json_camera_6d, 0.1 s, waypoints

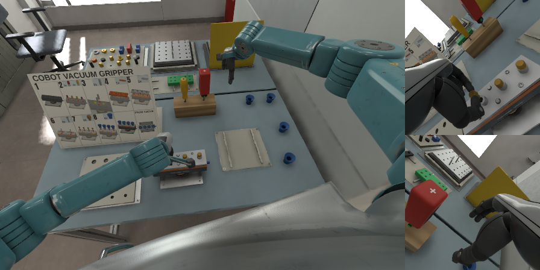R 102 -248 734, -2 56 83, -14 -82 55, 74, tips 15 2 124, 24 91 126, 7 91 125. L -110 70 611, 0 56 83, 13 82 -56, 3, tips 18 -33 106, 18 -59 108, 6 -44 67. Base. Head -17 56. Camera 673, 0 -56 -83
{"right": {"position": [0.102, -0.248, 0.734], "rotation": [-0.990, 0.106, -0.090, -0.139, -0.822, 0.553], "gripper": 0.074, "thumb": [0.015, 0.002, 0.124], "index": [0.024, 0.091, 0.126], "middle": [0.007, 0.091, 0.125]}, "left": {"position": [-0.110, 0.070, 0.611], "rotation": [0.992, -0.103, 0.074, 0.126, 0.819, -0.559], "gripper": 0.003, "thumb": [0.018, -0.033, 0.106], "index": [0.018, -0.059, 0.108], "middle": [0.006, -0.044, 0.067]}, "base": [0.000, 0.000, 0.000], "head": [-0.301, 0.977]}

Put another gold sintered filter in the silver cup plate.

{"right": {"position": [0.103, -0.248, 0.733], "rotation": [-0.990, 0.100, -0.099, -0.139, -0.818, 0.559], "gripper": 0.075, "thumb": [0.016, 0.002, 0.124], "index": [0.023, 0.092, 0.126], "middle": [0.007, 0.091, 0.125]}, "left": {"position": [-0.110, 0.071, 0.613], "rotation": [0.992, -0.108, 0.066, 0.126, 0.824, -0.553], "gripper": 0.001, "thumb": [0.018, -0.034, 0.106], "index": [0.018, -0.056, 0.106], "middle": [0.006, -0.044, 0.067]}, "base": [-0.001, 0.000, 0.000], "head": [-0.298, 0.975]}
